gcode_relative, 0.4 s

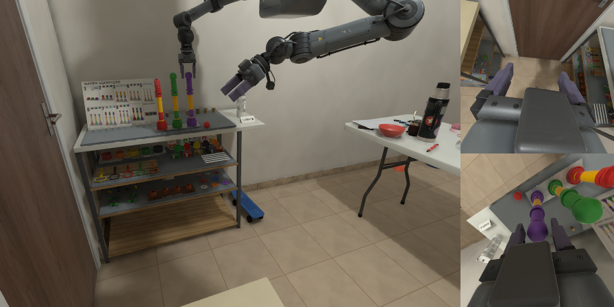R 406 -369 1136, 0 0 -100, 98 -22 0, 55. L 357 321 1162, 78 0 -62, 0 -100 0, 94. Base. Camera 587 1146 1326, -25 -88 -41, -96 27 0

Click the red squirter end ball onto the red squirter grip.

T1 G91 G1 X-0.5 Y2.3 Z45.8 A0.0 B-0.1 C-0.5 S58.1
